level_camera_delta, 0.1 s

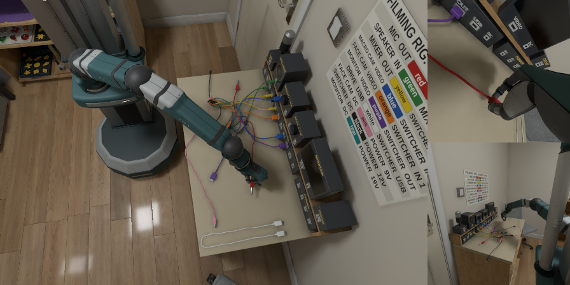R 186 945 222, -6 97 -23, 97 0 -26, 1, tips 16 35 123, 19 58 125, 7 44 63. Base. Camera 996, 3 92 38, 100 -4 0

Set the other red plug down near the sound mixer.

R493483514507508499499t504518493i501481492m500501500
